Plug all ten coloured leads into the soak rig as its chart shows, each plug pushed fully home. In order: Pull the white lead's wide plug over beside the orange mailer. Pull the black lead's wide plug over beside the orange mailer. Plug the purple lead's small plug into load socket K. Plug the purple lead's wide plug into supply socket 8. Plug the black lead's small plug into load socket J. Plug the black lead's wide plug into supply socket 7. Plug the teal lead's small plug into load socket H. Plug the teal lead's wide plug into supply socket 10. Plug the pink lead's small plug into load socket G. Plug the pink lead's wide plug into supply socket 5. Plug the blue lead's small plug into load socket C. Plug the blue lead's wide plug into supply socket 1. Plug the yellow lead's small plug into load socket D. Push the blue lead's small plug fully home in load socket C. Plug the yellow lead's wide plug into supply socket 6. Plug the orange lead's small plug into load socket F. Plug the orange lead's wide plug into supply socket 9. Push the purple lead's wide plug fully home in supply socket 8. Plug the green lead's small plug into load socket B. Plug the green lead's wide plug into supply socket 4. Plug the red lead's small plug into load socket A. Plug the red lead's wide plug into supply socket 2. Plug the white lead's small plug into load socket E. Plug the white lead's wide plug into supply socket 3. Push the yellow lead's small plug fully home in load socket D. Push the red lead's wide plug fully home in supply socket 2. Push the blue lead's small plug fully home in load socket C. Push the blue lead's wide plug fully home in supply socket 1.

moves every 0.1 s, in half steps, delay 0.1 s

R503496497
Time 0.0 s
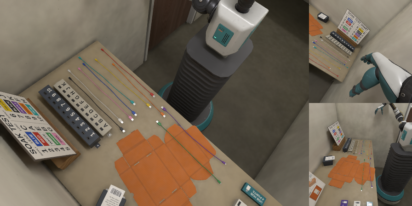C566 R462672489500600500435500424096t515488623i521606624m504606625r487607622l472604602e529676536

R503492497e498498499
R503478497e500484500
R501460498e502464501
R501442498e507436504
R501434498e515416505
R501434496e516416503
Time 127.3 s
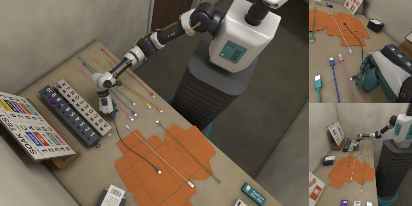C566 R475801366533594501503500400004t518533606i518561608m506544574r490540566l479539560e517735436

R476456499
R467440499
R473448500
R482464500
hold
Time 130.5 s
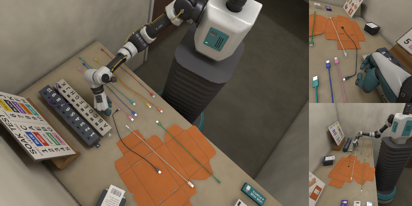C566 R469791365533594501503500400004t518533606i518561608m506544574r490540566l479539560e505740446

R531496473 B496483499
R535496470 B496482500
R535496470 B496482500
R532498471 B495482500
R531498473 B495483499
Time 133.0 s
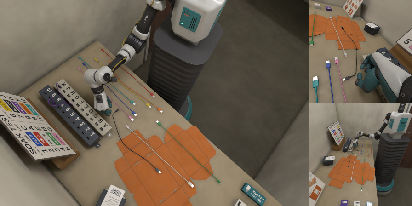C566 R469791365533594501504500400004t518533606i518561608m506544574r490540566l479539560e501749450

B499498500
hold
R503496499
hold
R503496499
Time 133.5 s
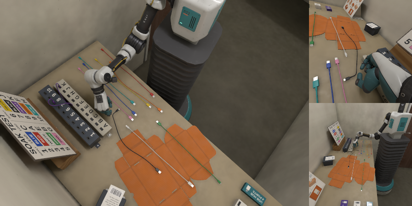C566 R470791365533594501504500400004t518533606i518561608m506544574r490540566l479539560e501749451

hold
hold
R505502503503486504500
R510506503505472504500
R513506502505462504500
R512504503505460503500
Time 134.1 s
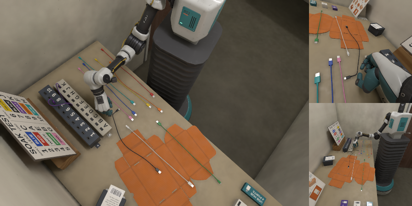C566 R471792366531595506514502401004t518533606i518561608m506544574r490540566l479539560e500749448

R510500503504460502500
R511498505504460502500
R511496505502462501500
R513496506500460500500
R512494503499460497500
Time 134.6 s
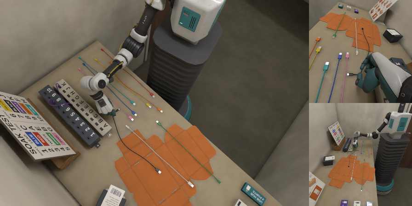C566 R472793367526595518544504411004t518533606i518561608m506544574r490540566l479539560e498745440

R512496503497460496500
R512506503496462494500
R512518503496464494500
R507534504497476496500
R505544504
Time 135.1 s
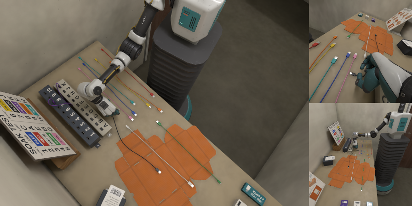C566 R475795368523594523570500428004t518533606i518561608m506544574r490540566l479539560e495739432

R505534504
R504516502
hold
hold
hold
R503504499
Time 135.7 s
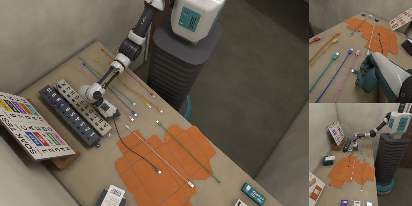C566 R475801368523595523571500430004t518533606i518561608m506544574r490540566l479539560e494737429

R504512497
R504518495
R503518495
R502516496
R502516501
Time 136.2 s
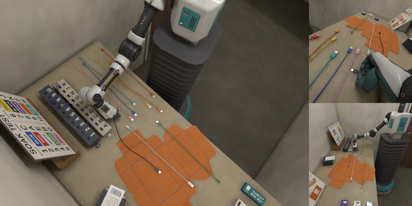C566 R475805367523595523571500430004t518533606i518561608m506544574r490540566l479539560e494735427

R502512501
R504512502
R502508501
R502504501
R504504502
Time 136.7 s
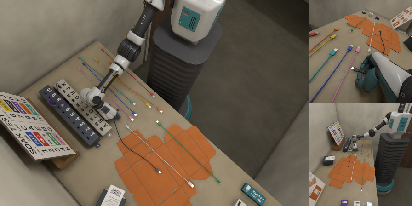C566 R475808367523595523571500430004t518534606i518560607m506544574r490540566l479539560e493733425

Rt499500501
Ri500500501
Rt499504501i500496501
hold
Ri500496500
Ri500495500
Rt499501500
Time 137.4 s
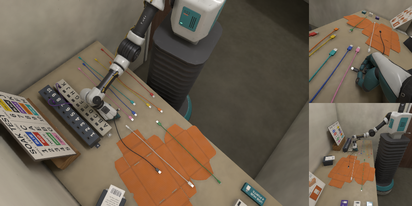C566 R475807367523595523571500430000t518537606i519557607m506544574r490540566l479539560e493733425

Rt499501501i500496501
Rt499502500i500496500
Rt499499500i500499500
Rt500502499i501497499m500500499r500500499l500500499
Rt500503498i501496498m500500497r500500497l500500497
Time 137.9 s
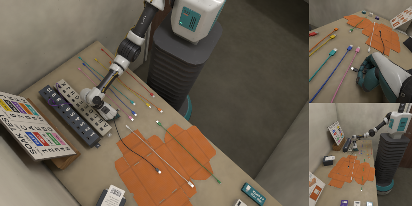C566 R475807367523595523571500430000t518538606i519553608m506544574r490540566l479539560e493733425

R503500504
R504496506t499504499m500500497r500500497
R504488506i500496498m500500497r500500497l501501498
R503480504t500505498i501495498m500500497l501501498
R502468501m500500497r500500497l501501498
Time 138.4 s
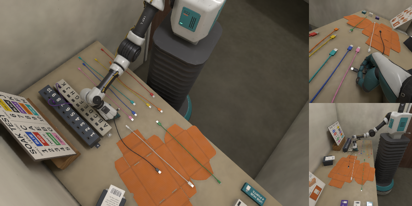C566 R475807367523595523571500430000t518538606i519552608m507544570r490540562l479540556e493734426

R502460501t500503498i501497498m500500497r500500497l500500498
R504452502t500503499m500500497r500501498l500500498
R504444502i500497498
R504446502m500501500r499501500
R502454501m500500501
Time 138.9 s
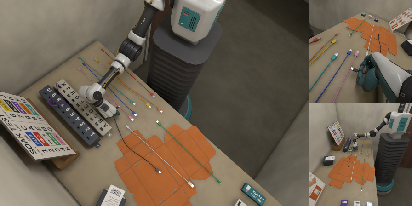C566 R475798367523595523571500430000t518538606i520552608m507544566r491541558l479540553e495737429

R504472502l500500501
R502484501
Rr500500501
hold
hold
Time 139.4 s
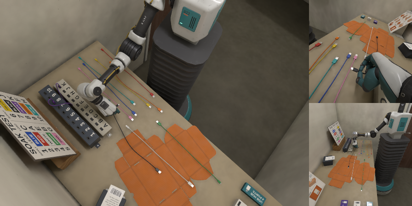C566 R475793367523595523571500430000t518538606i520552608m507544567r490541559l478540554e495738431

R478498514i500496498r500500499
R450498529501498503500t499504498m500500499r500501499l500501499
R420498545t500504498r500501498
R411496555
R405496563500498500500m500501499l501500499
R407492568499496502500
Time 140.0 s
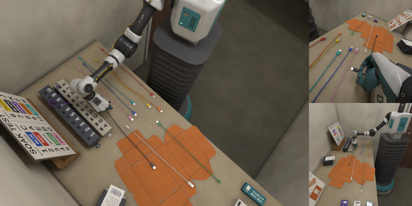C566 R462793374522595524572501431000t518538606i519552608m507544566r490542558l478541553e487735433

R410492574499494502500
R415490579498492504500
R419488585498492504500
R423488589498492504500
R428486594496496505500
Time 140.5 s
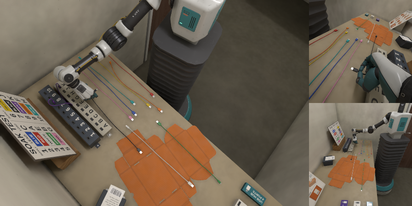C566 R441792391519595524575501434000t518538606i519552608m507545565r490542558l479541552e473727438

R430482597493500505500
R437474601492506507500
R446466602491506509500
R463454604491504509500
R482442600491498509500t500505497i501495497m500500499
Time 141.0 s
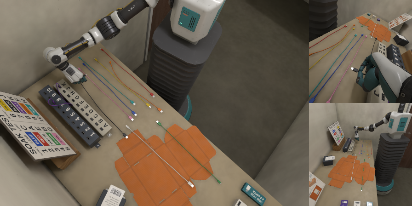C566 R424788414515597519575501433000t518538606i519552608m507545565r490542558l479541552e465725455

R511430592495490506500t500506497i501494496r500501499l500500499
R533428578498482504500t500507497i501493496m500500498
R542448547496482507500t500508496r500501498l500501499
R535478515489486514500i502492495
R513506482481496522500t501509495i502491494
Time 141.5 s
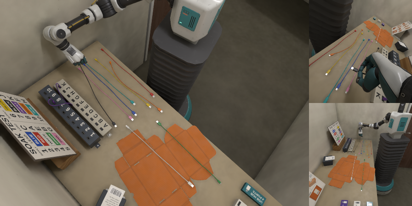C566 R425774433507599515580503440000t518538606i519552608m507545563r490543557l478541551e461721487

R493522463476502526500t501508496i502492495
R479526456473504529500t501509495i502491494
R477524455472504531500t500508496i501492495
R476518457473504533500t500509495i501491494
R476514457473504532500
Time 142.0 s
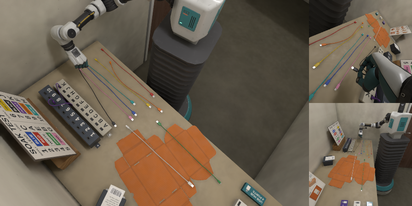C566 R423779425486599497579509439000t518538606i519552608m507545563r490543556l478542551e463720496

R478508458473502532500
R477504460473500533500
R479498461473500533500
R481494462471498532500
R481488462471498532500t500508496i501492495
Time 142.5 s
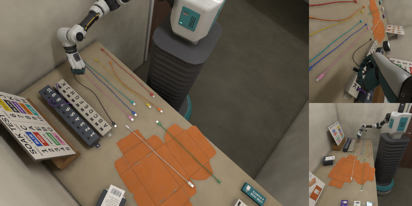C566 R416781415461589477575516436000t518538607i520552608m507545563r490543556l478542551e466722499

R478486463473500533500t500509495i501491494
R470484461473500532500t500508496i501492495
R459488456475500532500t500507496
R448502448481500526500t500504498i500495497
R443520439488502516500t500505497
